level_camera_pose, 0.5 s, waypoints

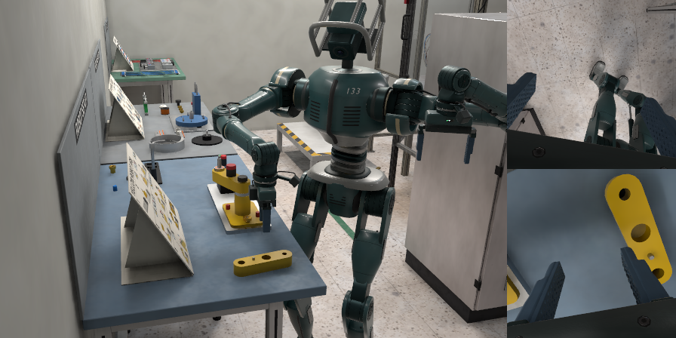R 34 651 1298, 0 100 1, 11 1 -99, 60. L 505 439 1265, 0 100 0, -98 0 20, 110. Base. Camera 1608, 0 35 94, 100 0 0
R509663575500600501511501401060 L626610566500600500402500520110 B500500500

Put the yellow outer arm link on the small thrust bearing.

R514671560500600500537500407060
